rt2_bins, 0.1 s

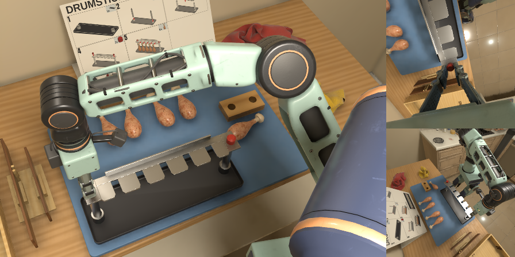R 254 496 197, 0 0 -100, -97 -25 0, 21. Base. Camera -194 403 1037, 55 -15 -82, -18 -98 6

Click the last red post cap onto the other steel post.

0 128 128 125 128 128 128 253 128 128 128
